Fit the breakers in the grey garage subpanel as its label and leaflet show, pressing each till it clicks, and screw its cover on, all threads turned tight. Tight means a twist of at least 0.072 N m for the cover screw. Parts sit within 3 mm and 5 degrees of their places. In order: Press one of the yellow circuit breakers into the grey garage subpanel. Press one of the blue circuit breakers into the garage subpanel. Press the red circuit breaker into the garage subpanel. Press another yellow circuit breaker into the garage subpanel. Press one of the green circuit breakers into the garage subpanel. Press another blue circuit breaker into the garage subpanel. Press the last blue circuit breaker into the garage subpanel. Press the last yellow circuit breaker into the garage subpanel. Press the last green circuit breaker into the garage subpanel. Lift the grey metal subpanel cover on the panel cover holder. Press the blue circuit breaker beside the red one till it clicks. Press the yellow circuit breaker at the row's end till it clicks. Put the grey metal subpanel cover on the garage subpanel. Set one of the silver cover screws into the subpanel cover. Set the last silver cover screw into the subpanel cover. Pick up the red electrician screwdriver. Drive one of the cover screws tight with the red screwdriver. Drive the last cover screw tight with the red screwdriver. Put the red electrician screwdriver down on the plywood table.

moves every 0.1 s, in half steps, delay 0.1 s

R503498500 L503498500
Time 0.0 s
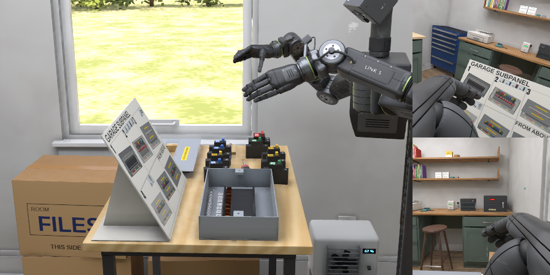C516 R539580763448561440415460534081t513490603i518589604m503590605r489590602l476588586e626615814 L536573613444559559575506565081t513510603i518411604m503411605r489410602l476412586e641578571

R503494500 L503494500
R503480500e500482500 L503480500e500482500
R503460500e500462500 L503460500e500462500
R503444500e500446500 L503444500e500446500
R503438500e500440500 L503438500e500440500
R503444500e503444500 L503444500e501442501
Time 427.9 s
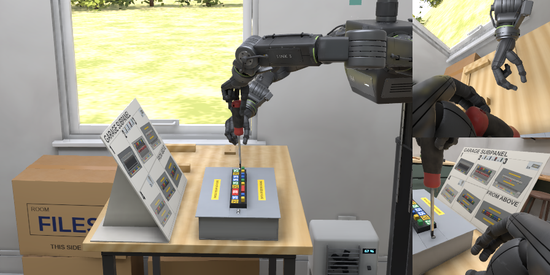C516 R527627679511581442411483459018t513524604i520554605m505555605r492534556l482533550e567587785 L524594646500600499534499406026t512480604i520442605m505442605r492464547l482465543e596545587

L500502506501560499500
L502502504
hold
hold
hold
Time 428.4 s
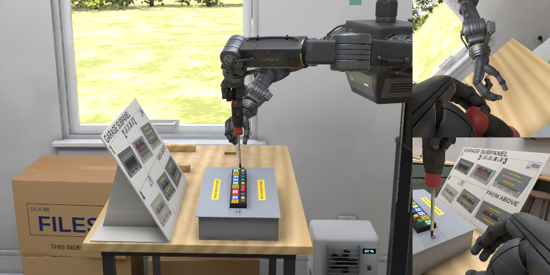C516 R528627679511581442411483459018t513524604i520554605m505555605r492534556l482533550e567587786 L524594646500600500502500400026t512480604i520442605m505442604r492464547l482465543e589547592

L503502500500500500500
L503500500500488500500
L503498500500476500500
L504496498501470501500
L504494498501470501500
L503494500501478501500
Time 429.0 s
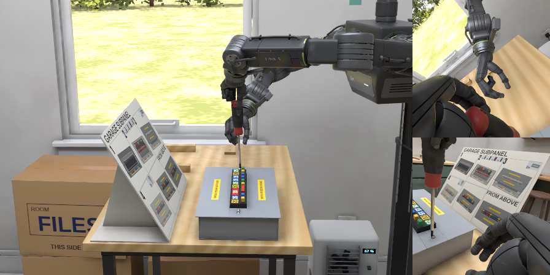C516 R527627679511581442411483459018t513524604i520554605m505555605r492534556l482533550e567587786 L524594646500600500513500401026t512480604i520442605m505442605r492464547l482465543e591547590

L503496500500478500500e508488494
L504496501503450500500
L506496500503414500500
L507494498504384501500e551438476
L507494498503372503500
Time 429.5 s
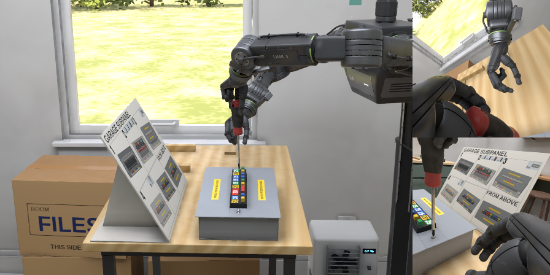C516 R527627679511581442411483459018t513524604i520554605m505555605r492534556l482533550e567587786 L524594646500600500545500411026t512480604i520442605m505442605r492464547l482465543e597542586

L508494500503370503500e529416510
L507494501503372503500e508446515
L506496503502372504500
L503496503500366503500
L503496503500362503500
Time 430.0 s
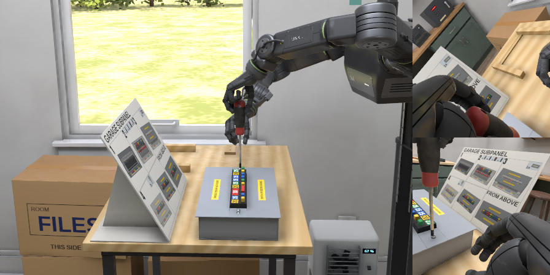C516 R527627679511581442411483459018t513524604i520554605m505555605r492534556l482533550e567587785 L526594645501600500597499477026t512480604i520442605m505442605r492464547l482465543e599530589

L504496504499360501500e435458587
L504498504497386503500
L504504504496432502500
L504506501496490502500
L501504499497544500500
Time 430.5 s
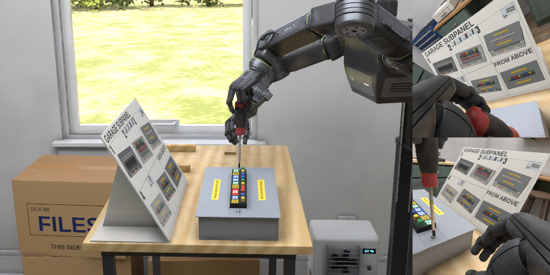C516 R527627679511580442411483459018t513524604i520554605m505555605r492534556l482533550e567587785 L526594646500600501587500549026t512480604i520442605m505442605r492464547l482465543e591525600

L500502494499580501500
L497502494499600501500
L497502494499594501500
L497500497500576503500
L499500499500556503500
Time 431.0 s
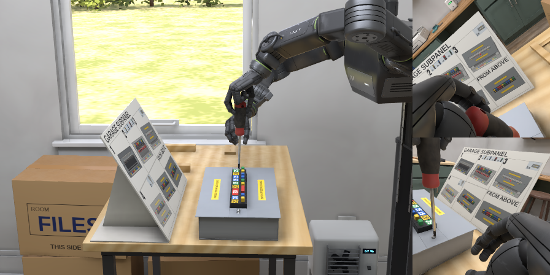C516 R528627679511581442411483459018t513524604i520554605m505555605r492534556l482533550e567587785 L525595645500600500600500500026t512480604i520442605m505442604r492464547l482465543e598530590

L500500500500546503500
L500502500499540501500
L500502500500538500500
L500502500500552500500
L500502500500574500500
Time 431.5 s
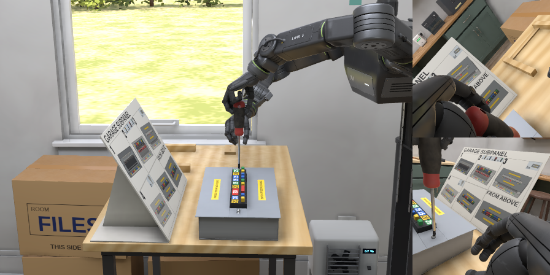C516 R527627679511581442411483459018t513524604i520554605m505555605r492534556l482533550e567587785 L525595646499600500595501470026t512480604i520442605m505442605r492464547l482465543e600533587

L499500501500594500500
L499500501501604501500
L497500503501608501500
L499500504503610500500e456558519
L499500507501612501500
